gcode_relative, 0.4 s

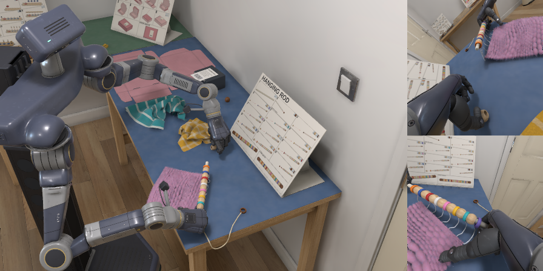R 479 -119 786, 1 49 -87, 99 13 9, 35, tips 60 -13 115, 20 42 63, 5 33 87, -10 37 59, -15 24 69. L 508 236 806, 1 0 -100, -48 88 -1, 20, tips 16 -23 106, 17 -72 107, 6 -43 74, -10 -40 66, -21 -39 60. Base. Camera 642 -1079 1953, -11 77 -63, 99 12 -2

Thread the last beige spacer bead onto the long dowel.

T1 G91 G1 X-0.1 Y0.3 Z0.1 A0.0 B0.0 C0.0 S35.6
T2 G91 G1 X-10.7 Y24.7 Z-0.1 A-0.1 B0.2 C-0.8 S20.2
